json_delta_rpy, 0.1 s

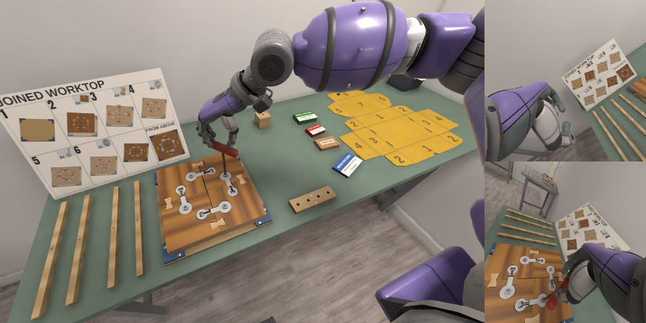R 469 -102 193, 0 0 -100, 55 83 0, 33, tips 15 23 125, 20 71 126, 4 71 125, -13 71 122. L 396 401 408, 0 0 -100, -100 0 0, 12, tips 18 -28 106, 18 -66 108, 6 -43 74, -10 -40 65. Base. Head -22 49. Camera 140 -29 505, 61 -24 -76, -37 -93 0

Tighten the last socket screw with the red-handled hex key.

{"right": {"position": {"x": -0.7, "y": -1.7, "z": 0.2}, "rotation": {"roll": 0.0, "pitch": 0.1, "yaw": 9.0}}, "left": {"grip": 0.13}}
